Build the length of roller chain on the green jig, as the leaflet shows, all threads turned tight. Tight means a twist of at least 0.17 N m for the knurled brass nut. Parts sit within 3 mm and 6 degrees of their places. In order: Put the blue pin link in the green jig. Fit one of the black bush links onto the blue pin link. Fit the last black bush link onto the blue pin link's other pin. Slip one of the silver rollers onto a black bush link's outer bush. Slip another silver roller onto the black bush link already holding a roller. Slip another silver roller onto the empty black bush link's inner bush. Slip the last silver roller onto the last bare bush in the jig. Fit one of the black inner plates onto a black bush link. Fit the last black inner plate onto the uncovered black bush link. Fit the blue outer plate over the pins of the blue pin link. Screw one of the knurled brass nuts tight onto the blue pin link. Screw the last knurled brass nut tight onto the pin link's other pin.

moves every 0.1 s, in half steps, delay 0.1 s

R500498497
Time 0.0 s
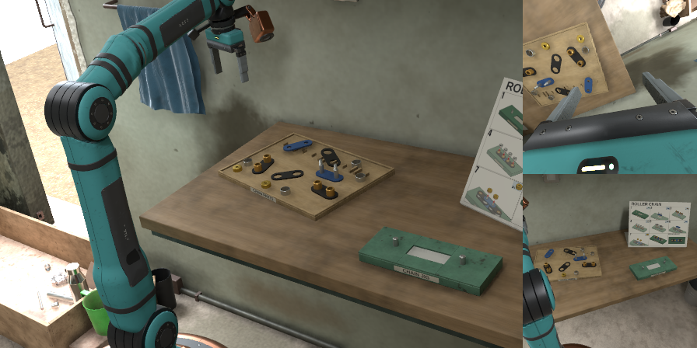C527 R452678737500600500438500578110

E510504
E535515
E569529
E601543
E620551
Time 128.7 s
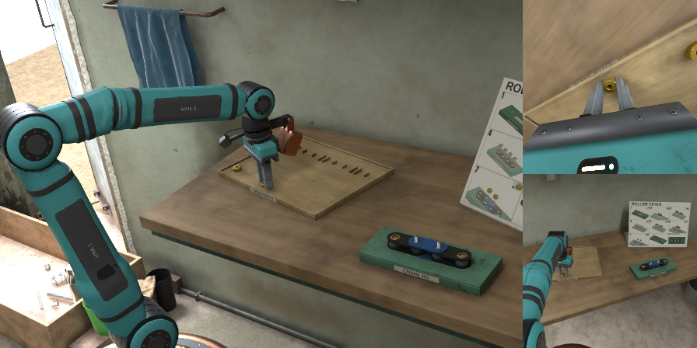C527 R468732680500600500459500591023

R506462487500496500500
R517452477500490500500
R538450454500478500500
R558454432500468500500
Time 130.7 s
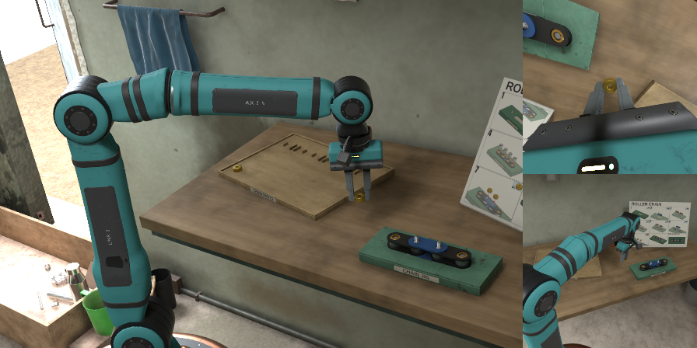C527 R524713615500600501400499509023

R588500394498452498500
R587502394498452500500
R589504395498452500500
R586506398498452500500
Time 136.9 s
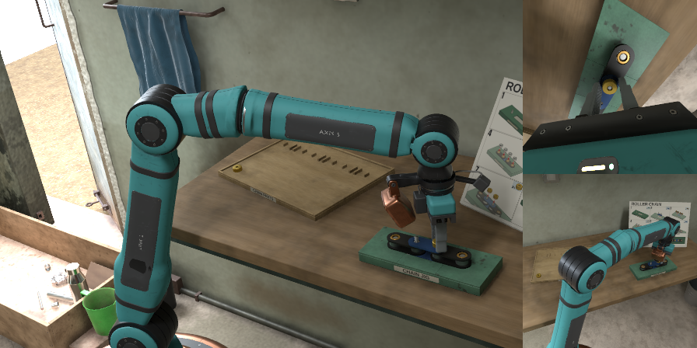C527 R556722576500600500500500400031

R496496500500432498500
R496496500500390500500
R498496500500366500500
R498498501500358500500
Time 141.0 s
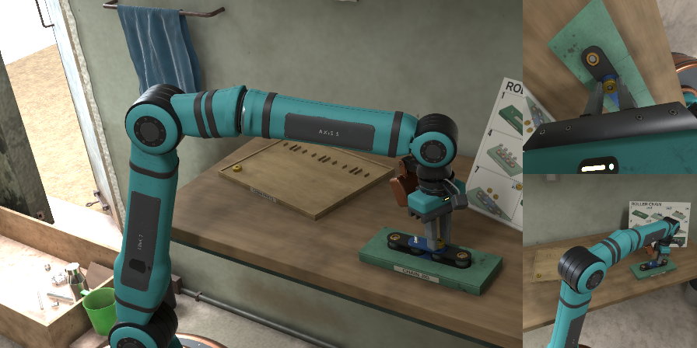C527 R556722576500600500410500456023

R497498501500644500500
R498498502500644500500
R498498500500644500500
R498498501500644500500
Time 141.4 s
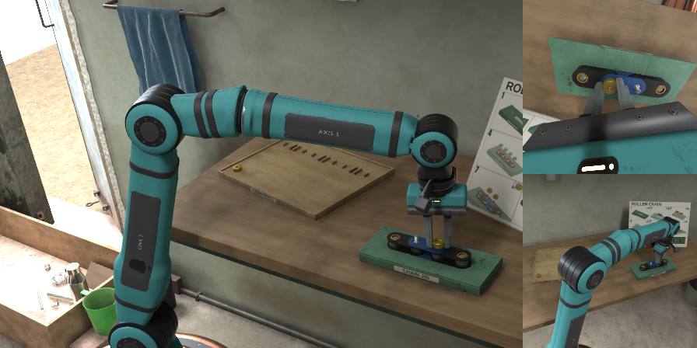C527 R556722576500600500404500526023

R498498501500644500500
R497498500500644500500
R497498500498644499500
R497498501498644499500
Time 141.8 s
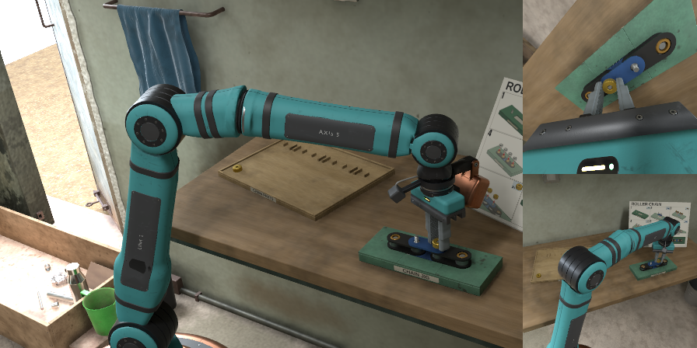C527 R556722576500600500463500593023

R498498501498644499500
R498498500500644500500
R498498500500644500500
R498498501500644500500
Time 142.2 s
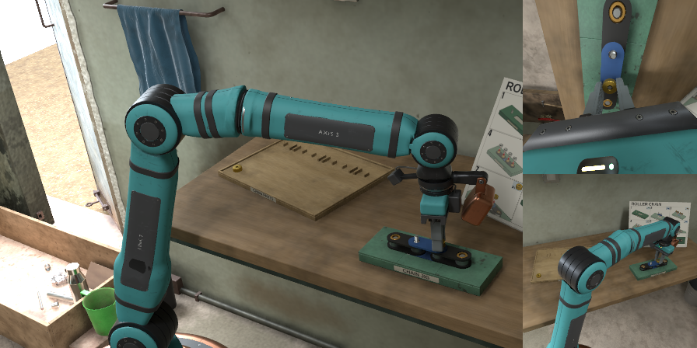C527 R556722576500600500543500590023

R497498499498644501500
R497498500499644501500
R497498500499644502500
R497498501500644500500
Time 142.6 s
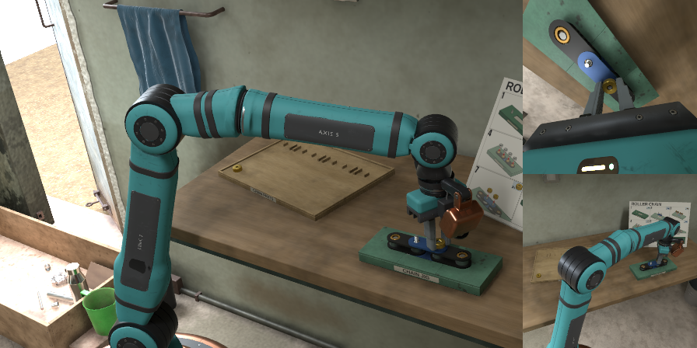C527 R556722576500600500595500530023

R498498500500644500500
R498498500500644500500
R498498500500644500500
R498498501500644500500
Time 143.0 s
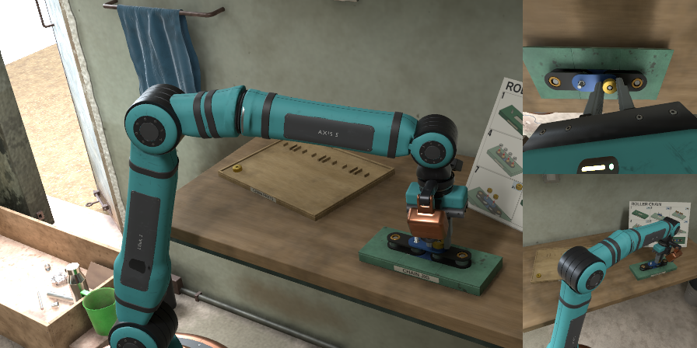C527 R556722576500600500587500451023

R497498500500644500500
R497498500500644500500
R497498501500620500500
R497498501500576500500
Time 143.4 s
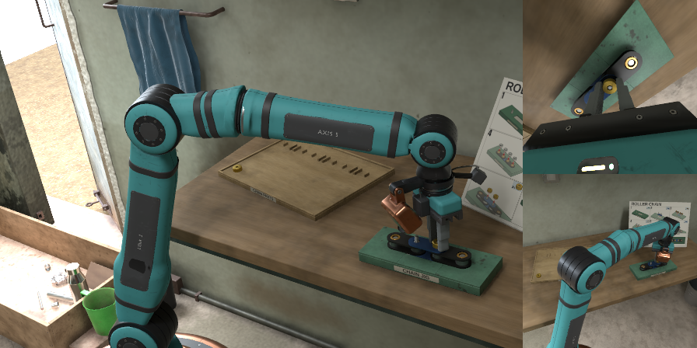C527 R556722576501600500523500403023

hold
hold
hold
hold
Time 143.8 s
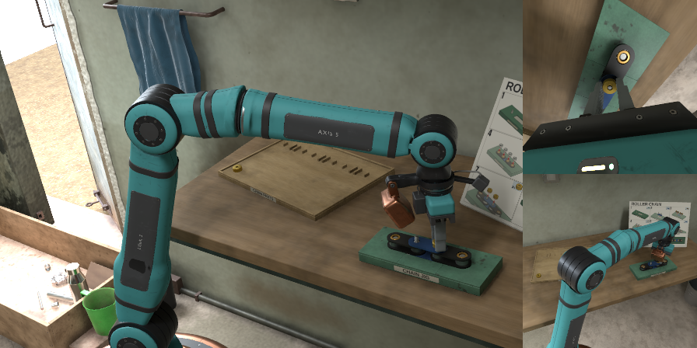C527 R556722576500600500500500400023

R496498500500500500510
R496498500500500500508
hold
R498496500
R498496500500492500500
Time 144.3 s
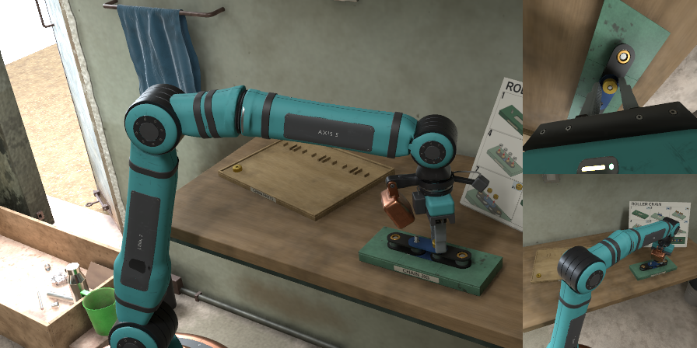C527 R556722576500600500500500400031

R498496500500454500500
R498496500500410500500
R498496500500376500500
R498496502500362500500
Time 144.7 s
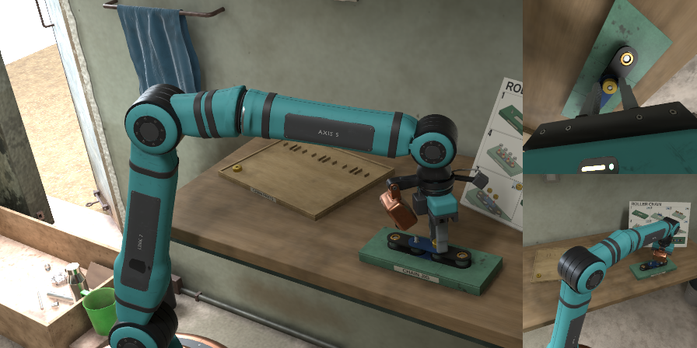C527 R556722576500600500513500401031

R497498501500358500500
R497498501500356500500
R497498500500356500500
R497496499500356500500
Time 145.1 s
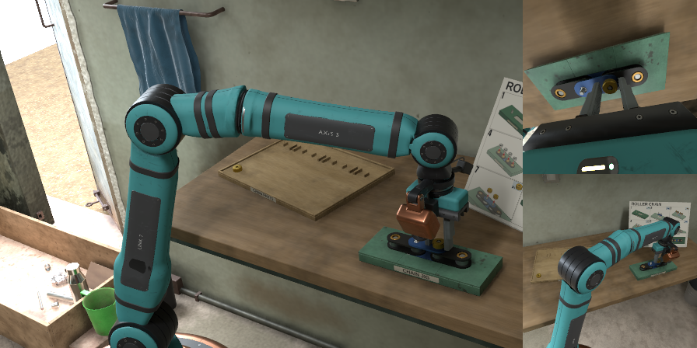C527 R556722576500600500584500446031

R496496501500356500500
R496496501500356500500
R496496500500356500500
R498496499501356498500
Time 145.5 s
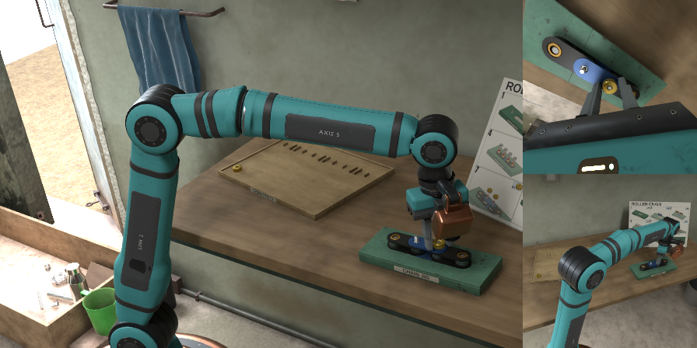C527 R556722576500600500599500515031

R497496501501356498500
R497496500501356498500
R497496500500356500500
R497496499500356500500
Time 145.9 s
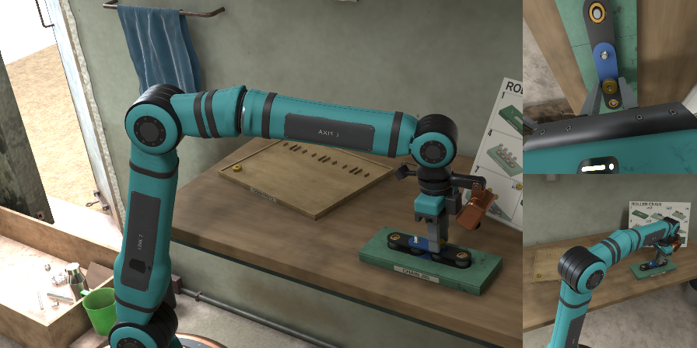C527 R556722576500600500547500588031

R498498501500356500500
R498498500500356500500
R498498500500356500500
R497496501500356500500
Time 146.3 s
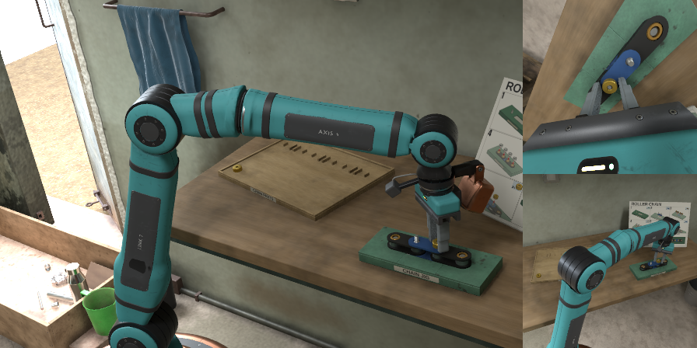C527 R556722576500600500467500595031

R497496501502356501500
R497496500501356501500
R497496500501356502500
R497498499500356500500
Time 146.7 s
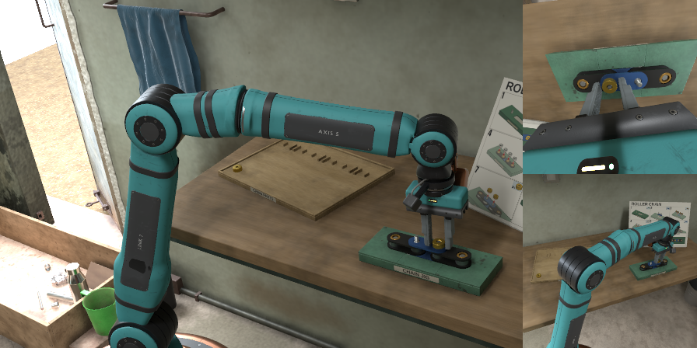C527 R556722576500600500408500540031

R496496501500356500500
R498496500500356500500
R498496502500356500500
R497498501500364500500
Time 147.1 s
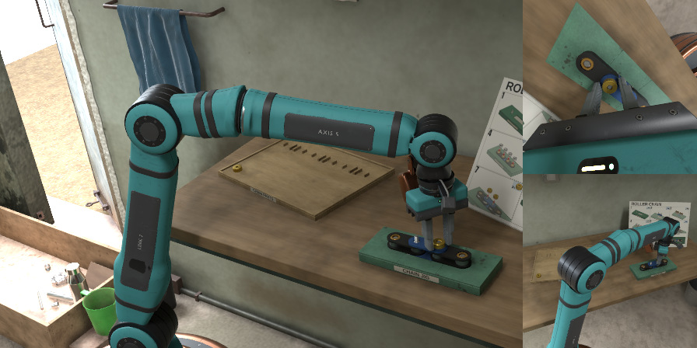C527 R556722576500600500408500460031

R497498500500402500500
R497496500500446500500
hold
R497496499500496500469
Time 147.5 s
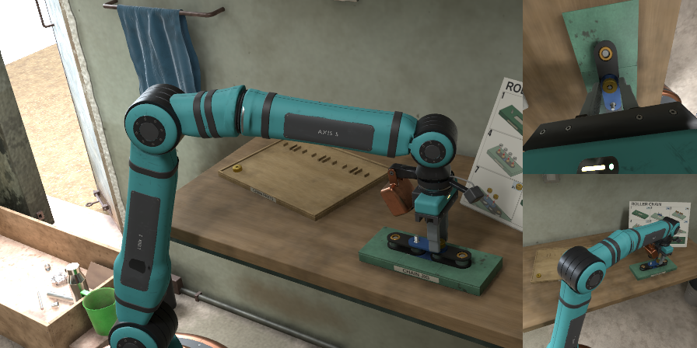C527 R556722576500600500449500414031

hold
hold
hold
R498498501500508500500
R498498501500546500500
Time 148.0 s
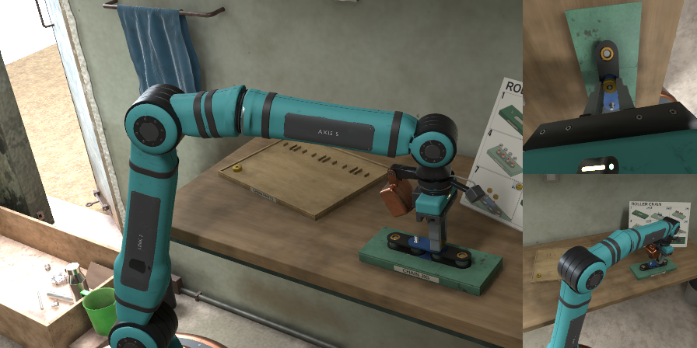C527 R556722576500600500450500413023

R498498501500590500500
R498498501500624500500
R497498500500638500500
R497498500500642500500
